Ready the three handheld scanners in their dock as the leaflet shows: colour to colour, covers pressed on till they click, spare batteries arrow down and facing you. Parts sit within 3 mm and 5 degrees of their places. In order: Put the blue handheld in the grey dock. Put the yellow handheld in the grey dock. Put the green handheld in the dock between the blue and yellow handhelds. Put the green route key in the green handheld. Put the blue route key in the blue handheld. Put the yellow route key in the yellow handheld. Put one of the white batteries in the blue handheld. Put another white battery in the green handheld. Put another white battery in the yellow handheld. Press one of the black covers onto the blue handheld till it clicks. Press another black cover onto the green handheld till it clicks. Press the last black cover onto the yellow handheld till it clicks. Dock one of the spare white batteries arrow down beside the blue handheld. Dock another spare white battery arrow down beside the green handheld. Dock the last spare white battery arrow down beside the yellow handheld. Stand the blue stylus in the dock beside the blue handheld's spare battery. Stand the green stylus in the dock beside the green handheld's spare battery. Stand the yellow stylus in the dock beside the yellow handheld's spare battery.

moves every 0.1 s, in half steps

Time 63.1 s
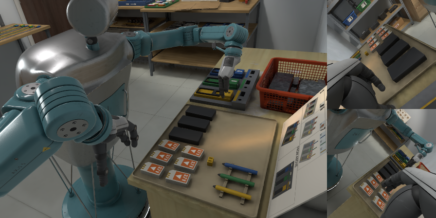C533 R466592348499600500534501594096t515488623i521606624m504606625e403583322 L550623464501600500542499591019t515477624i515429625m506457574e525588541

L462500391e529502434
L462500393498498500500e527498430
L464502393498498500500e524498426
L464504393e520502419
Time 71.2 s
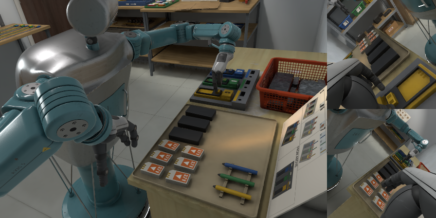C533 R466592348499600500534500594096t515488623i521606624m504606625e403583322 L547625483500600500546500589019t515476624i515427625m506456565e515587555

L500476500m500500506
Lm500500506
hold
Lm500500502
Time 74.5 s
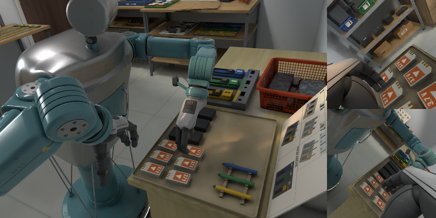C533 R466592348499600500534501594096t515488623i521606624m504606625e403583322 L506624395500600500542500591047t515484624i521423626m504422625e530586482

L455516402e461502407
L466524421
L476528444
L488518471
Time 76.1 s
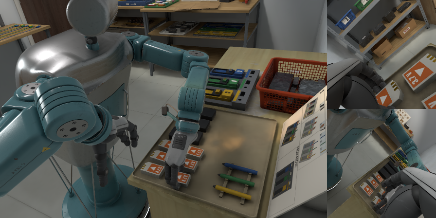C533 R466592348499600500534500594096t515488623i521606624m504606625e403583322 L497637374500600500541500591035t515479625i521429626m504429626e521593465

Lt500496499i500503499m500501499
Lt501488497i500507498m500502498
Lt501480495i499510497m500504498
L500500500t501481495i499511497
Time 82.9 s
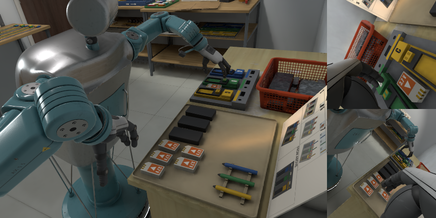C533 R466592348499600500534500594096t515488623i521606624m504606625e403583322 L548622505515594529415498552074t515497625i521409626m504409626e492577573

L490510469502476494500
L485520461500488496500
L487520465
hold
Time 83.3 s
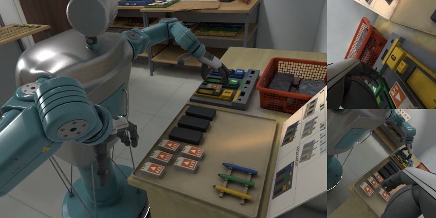C533 R466592348499600500534500594096t515488623i521606624m504606625e403583322 L546625499516594530411500545074t515497625i521409626m504409626e502584567

L498502496
hold
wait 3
L500502502
hold
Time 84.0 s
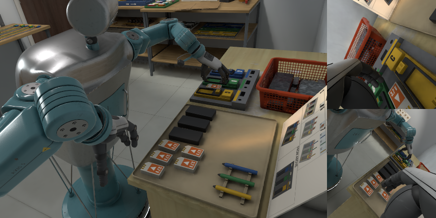C533 R466592348499600500534500594096t515488623i521606624m504606625e403583322 L546625499515594530411500545074t515497625i521409626m504409626e503584567

hold
hold
L500514500
L500530500
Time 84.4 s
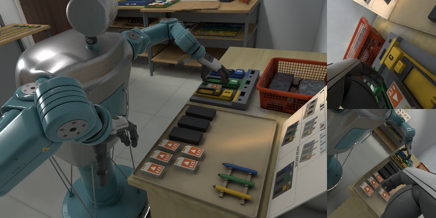C533 R466592348499600500534500594096t515488623i521606624m504606625e403583322 L546627499515594530411500545074t515497625i521409626m504409626e502584567

L500536500
L500534500t500498500i500501500m500503500
L500524500t500496500i500504500m500505500
L500512500
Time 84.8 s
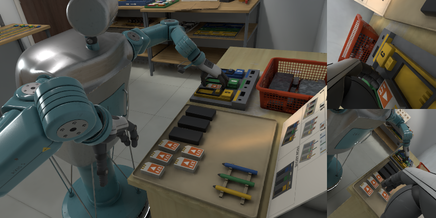C533 R466592348499600500534500594096t515488623i521606624m504606625e403583322 L546634499515594531411500545068t515495625i521411626m504413626e502586567

L500504500t500496500i500504500m500505500
Lt500496500i500504500m500505500
Li500504500m500505500
Lt500501500i500504500m500500499
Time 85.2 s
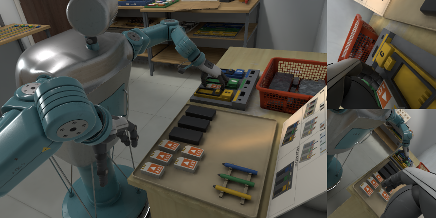C533 R466592348499600500534500594096t515488623i521606624m504606625e403583322 L546634499515594530411500545062t515493625i521415626m504416626e502586567

Li500504500m500499500
Lt500498500i500501500m500501500
Lt500489500i500504500m500504500
Lt501481499i500508499m500507499
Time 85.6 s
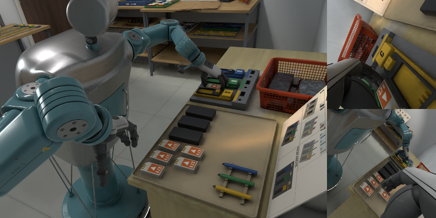C533 R466592348499600500534500594096t515488623i521606624m504606625e403583322 L546634499515594530411500545060t515492625i521417626m504417625e502586567

L500496500t501480498i500511499m500507499
L500478500t501481498i500512499m500508499
L500454500m500509499
L501442492
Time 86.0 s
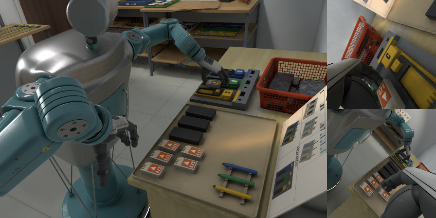C533 R466592348499600500534500594096t515488623i521606624m504606625e403583322 L546627499515594530411500545059t516491625i521417626m504417626e502585567

L502444478e530500476
L504464444
L507486410
L508500392502502500500
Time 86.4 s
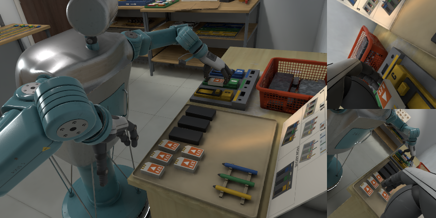C533 R466592348499600500534501594096t515488623i521606624m504606625e403583322 L547621488515594530411500545059t516491625i521417626m504417626e514589556

L508500386
L506498386500502500500e565512380
L506500386e552482390
L506500386498502498500e542460395
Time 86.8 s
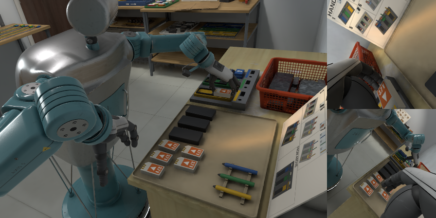C533 R466592348499600500534501594096t515488623i521606624m504606625e403583322 L548621460515594531411499546059t516491625i521417626m504417626e529592531

L506504388e530464398
L507518400e517490407
L506538418500502500500e508514424
L504560452e501530460
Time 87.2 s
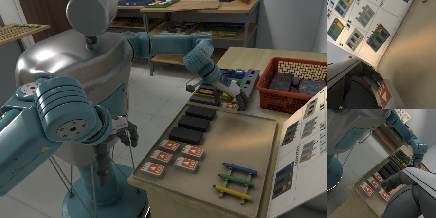C533 R466592348499600500534501594096t515488623i521606624m504606625e403583322 L550625442516594531411500546059t516491625i521417626m504417626e533589510

L501568482498502500500e496534494
L500554500
L500530502
L500512502
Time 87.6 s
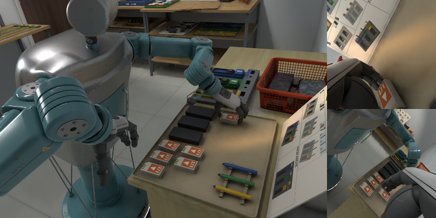C533 R466592348499600500534500594096t515488623i521606624m504606625e403583322 L550636440516594531412500547059t516491625i521417626m504417626e533594509

L500504502
hold
hold
Lt500486499i499509499m500506499
Lt500495500i500503500m500502500
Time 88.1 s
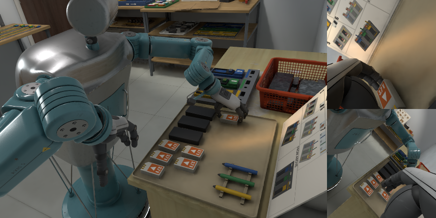C533 R466592348499600500534500594096t515488623i521606624m504606625e403583322 L550637440516594530412500547059t516491625i521417625m504417626e532595510

L500502500t500501500i500499500m500499500
Lt500501500i500498500
Lt500501500i500498500m500498500
Lt500502500i500498500m500497500
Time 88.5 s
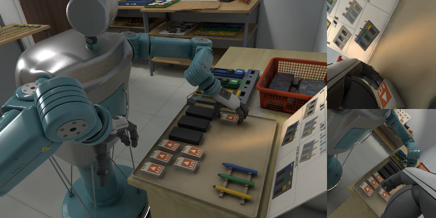C533 R466592348499600500534500594096t515488623i521606624m504606625e403583322 L550637440516594530412500547063t516494625i521415626m504415626e532595510

Lt500505500i500494500m500493500
Lt500506500i500494500m500493500
Lt500503500
hold
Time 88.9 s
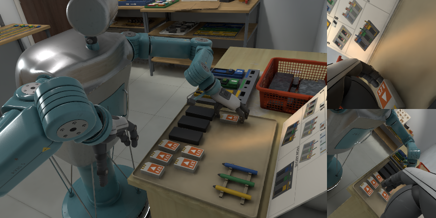C533 R466592348499600500534500594096t515488623i521606624m504606625e403583322 L550637440516594530412500547075t516498625i521409626m504408626e532595510

L500496500
L500476500
L498456500500502500500
L498458500500510502500
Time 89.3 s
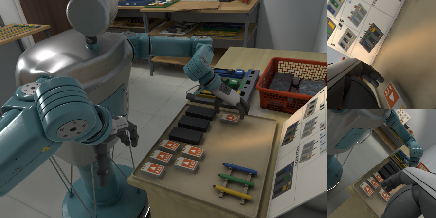C533 R466592348499600500534500594096t515488623i521606624m504606625e403583322 L550632440516594530412500548075t516498625i521409626m504408626e533593509

L498472502498520504500t500498500i500502500m500503500
L498486502498528506500t500492500i500508500m500508500
L500494502497532508500t500489500i500511500m500512500
L500500502497536510500t499489500i500511500m500511500
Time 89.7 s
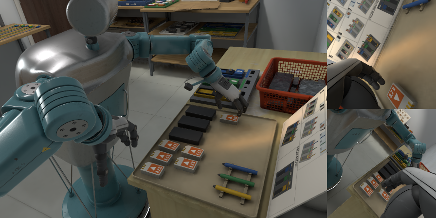C533 R466592348499600500534500594096t515488623i521606624m504606625e403583322 L549628440518595525425497566057t516490625i521418626m504418626e533591515

L500502502497536510500t499497500i500504500m500505500
L500500502497536508500t500497500i500503500m500503500
L500500502497536508500t500497500e493494536
L500500502497536510500
